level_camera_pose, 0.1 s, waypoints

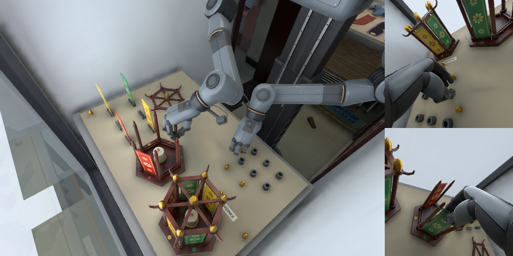R -34 552 392, -12 99 -5, -98 -12 -13, 0, tips 17 39 123, 24 53 125, 6 53 124, -14 42 57. L 192 662 421, 0 100 1, 47 -1 88, 13, tips 16 -32 123, 25 -62 124, 6 -62 125, -13 -40 66. Base. Camera 748, 3 79 61, 100 -4 0
R491638348488599495402488487000t500500500i500500500m500500500r500500500 L548665355500600501547499588013t500500500i500500500m500500500r500500500 B500500500

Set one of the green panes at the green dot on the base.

R492639348488599495402488487000t504525489i499487494m500491495r500499500 Lt500499500m500499500
